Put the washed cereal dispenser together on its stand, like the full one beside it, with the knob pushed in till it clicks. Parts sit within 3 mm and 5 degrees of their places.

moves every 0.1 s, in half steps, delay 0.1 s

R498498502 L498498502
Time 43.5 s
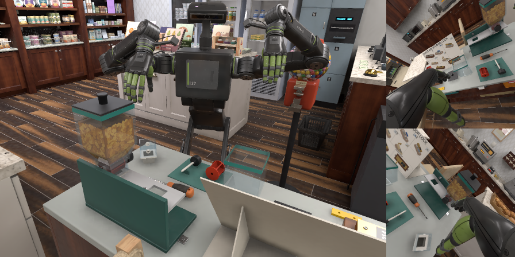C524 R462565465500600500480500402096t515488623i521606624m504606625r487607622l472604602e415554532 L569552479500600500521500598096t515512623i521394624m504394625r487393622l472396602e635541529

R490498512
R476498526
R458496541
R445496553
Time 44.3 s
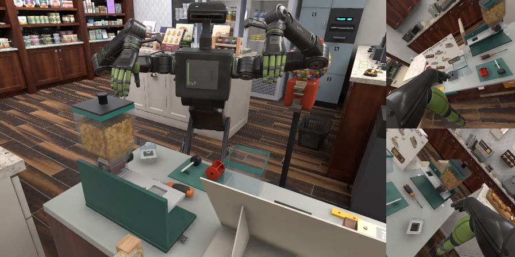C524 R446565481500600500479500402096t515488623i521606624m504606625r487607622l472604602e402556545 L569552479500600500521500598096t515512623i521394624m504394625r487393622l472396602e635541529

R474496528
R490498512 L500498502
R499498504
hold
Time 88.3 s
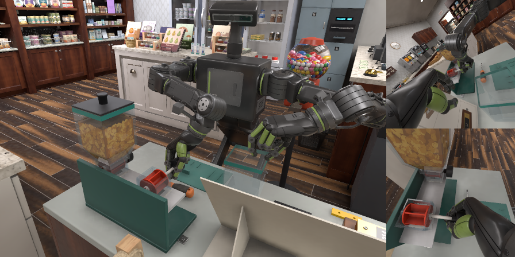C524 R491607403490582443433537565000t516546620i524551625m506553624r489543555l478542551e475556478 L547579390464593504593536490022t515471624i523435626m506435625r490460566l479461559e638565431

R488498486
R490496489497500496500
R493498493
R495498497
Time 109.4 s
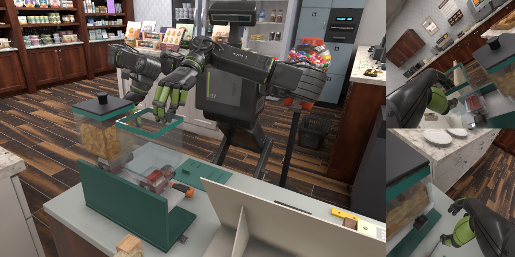C524 R451592442518591464409529528058t515510625i524583625m506583625r490541566l478539560e430543518 L486561400482593468540537584028t515476624i524434625m506431625r490458559l478460554e579542419

Lt500501500r500502505l500501504
Lr500501504
Lr500500502l500501502
Lr500500502
L500492502i499500500l501500501
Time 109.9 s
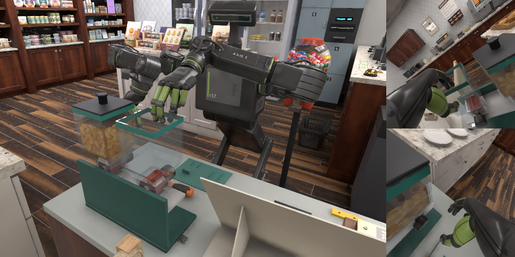C524 R451592442518591464409529528058t515510625i524583625m506583625r490541566l478539560e430543518 L486561400482593468540537584038t515480624i524426625m506427625r490460565l478461558e579542419

L502480502
L505466505
L507458507
L518456511502500498500
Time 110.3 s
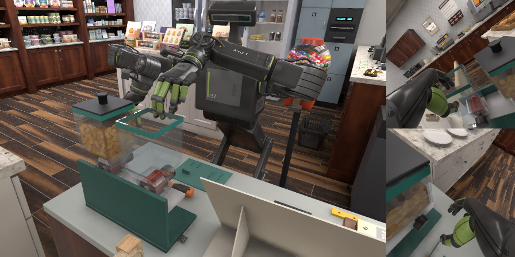C524 R451592442518591464409529528058t515510625i524583625m506583625r490541566l478539560e430543518 L486557400482593468540537584038t515480624i523426625m506427625r490460566l479461559e578541420

L535460519504500497500e523474505
R502498502 L556476524506502497500
L574496523508502497500
L584518517508502497500
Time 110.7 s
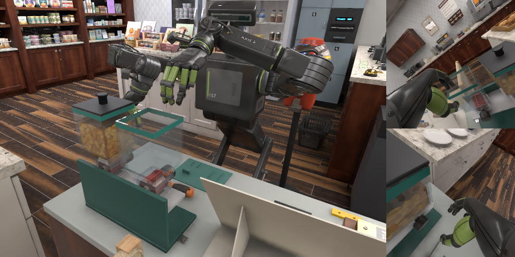C524 R451592442518591464409529528058t515510625i524583625m506583625r490541566l478539560e430543518 L494549403483594470541534584038t515479624i523426625m506427625r490460566l479461559e583536420

L586534509507502495500
L585546503509502495500
L585554499509502495500
L582556495507502495500e586536509
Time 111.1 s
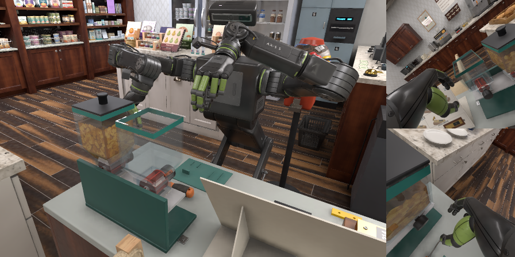C524 R452592442518591464409529528058t515510625i524583625m506583625r490541566l478539560e430543518 L512557406486596476544528586038t515479624i523426625m506427625r490460566l479461559e600542419

L580558494507502495500e586532517
L576560492509502495500
L575562490509502495500
L573564489507502495500
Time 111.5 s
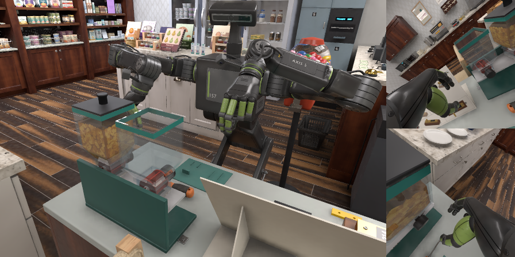C524 R452592442518591464409529528058t515510625i524583625m506583625r490541566l478539560e430543518 L530570404489598482546521586038t515479624i523426625m506427625r490460566l479461559e620550422

L573566489507502495500
L571566489507502495500
L571566489507502495500
L569568487507500495500
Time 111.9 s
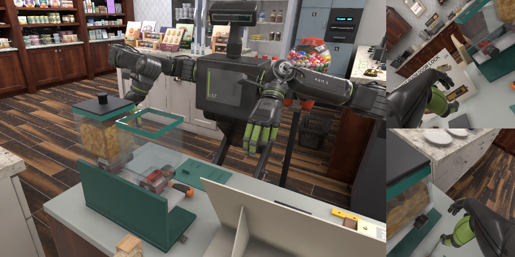C524 R452592442518591464408529528058t515510625i524583625m506583625r490541566l478539560e430543518 L546585402492599487548515587038t515479624i523426625m506427625r490460566l479461559e637559431

L567570486507500495500
L567572486507502495500
L565572486507502495500
L559572489507502495500
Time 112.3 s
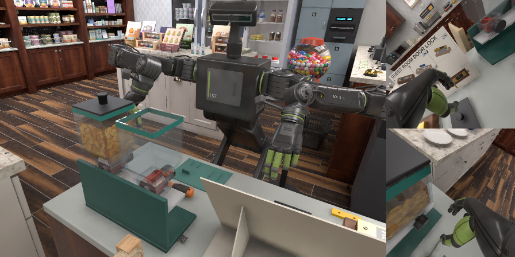C524 R452592442518591464409529528058t515510625i524583625m506583625r490541566l478539560e430543518 L561601398496600493549508587038t515479624i523426625m506427625r490460566l479461559e650563442

L553570490505502495500
L545564489505502495500
L533554493
L522536497504500497500
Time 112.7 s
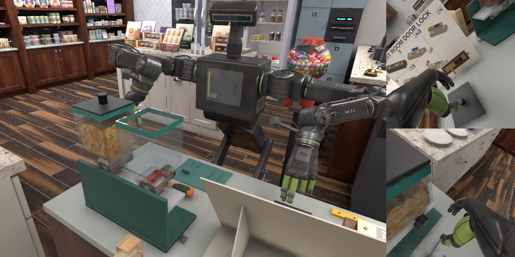C524 R452592442518591464408529528058t515510625i524583625m506583625r490541566l478539560e430543518 L573617395499600498551502586038t515479624i523426625m506427625r490460566l479461559e656563450

hold
L500500502500500500500
hold
hold
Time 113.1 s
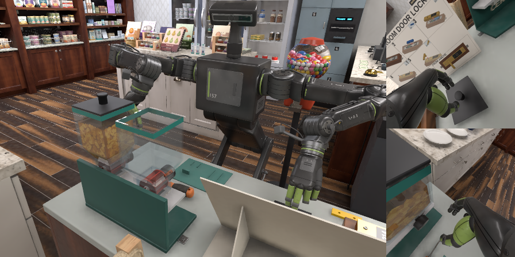C524 R452592442518591464408529528058t515510625i524583625m506583625r490541566l478539560e430543518 L576622395500600500551500586038t515479624i523426625m506427625r490460566l479461559e656563451

hold
hold
hold
L498496502
L496496503
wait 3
L500506502
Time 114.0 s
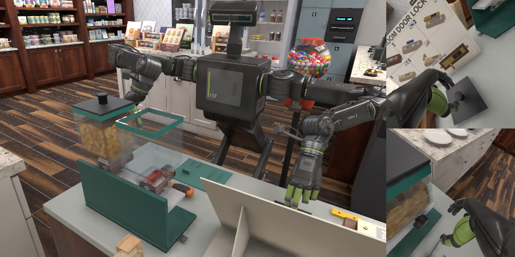C524 R452592442518591464408529528058t515510625i524583625m506583625r490541566l478539560e430543518 L576621395500600500551500586038t515479624i523426625m506427625r490460566l479461559e656563451

L498516500
L498524498
L498528500
L498530502
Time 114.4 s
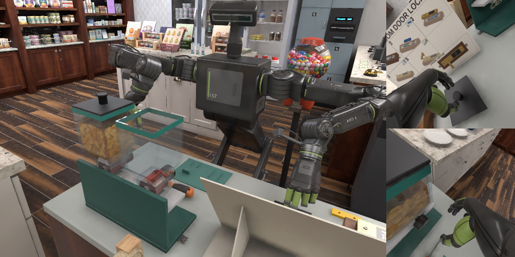C524 R452592442518591464408529528058t515510625i524583625m506583625r490541566l478539560e430543518 L575625394500600500551500586038t515479624i523426625m506427625r490460566l479461559e656564450

L500526502498500502500
L500520502
L500514502500500500500
L500508502
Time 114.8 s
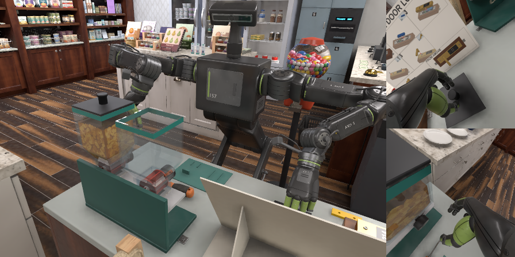C524 R452592442518591464408529528058t515510625i524583625m506583625r490541566l478539560e430543518 L575631394499600500551501586038t515479624i523426625m506427625r490460566l479461559e655564449

hold
hold
hold
Lt500496500i500504500m500505500
hold
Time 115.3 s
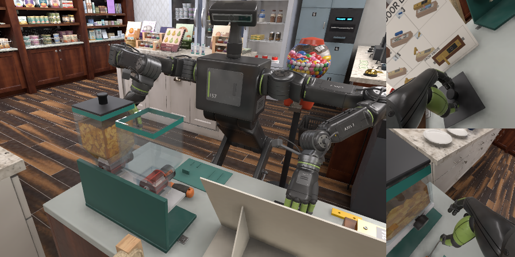C524 R452592442518591464408529528058t515510625i524583625m506583625r490541566l478539560e430543518 L575632394499600500551500586038t515479624i523426625m506427625r490460566l479461559e655565449

Li500504500
Lt500497500i500504500m500505500
Li500504500
Lt500497500i500504500m500505500
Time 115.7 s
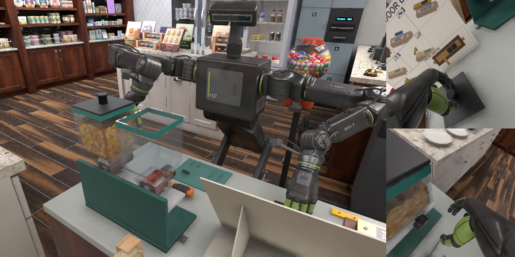C524 R452592442518591464408529528058t515510625i524583625m506583625r490541566l478539560e430543518 L575632394499600500551500586027t515475624i523432625m506433625r490460566l479461559e655565449

Lt500497500i500504500m500505500
Lt500497500i500504500m500505500
Lt500497500i500504500m500505500
Lt500497500i500505500m500505500
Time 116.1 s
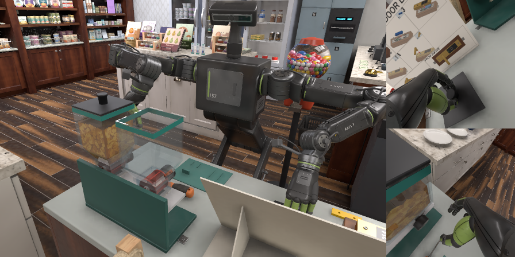C524 R452592442518591464408529528058t515510625i524583625m506583625r490541566l478539560e430543518 L575632394499600500551500586019t515472624i523437625m506439625r490460566l479461559e655565449

Lt500501500i500505500m501500500
Li500505500m500499499
Lt500494499i500501499m500503498
Lt501485496i499503498m499507497r500500497l500500498
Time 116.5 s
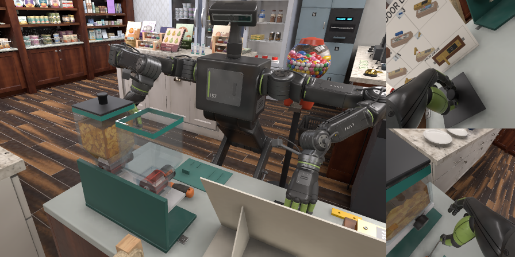C524 R452592442518591464408529528058t515510625i524583625m506583625r490541566l478539560e430543518 L575632394499600500551500586018t515474624i524441626m506440625r490460566l479461559e655565449

Lt501486497m500507498
Lt501487497i499505498m500507498r500500497l501500497
L499490506t501487496i499506498r500500497
L500478512t501486496m499508497r500500497l501499498
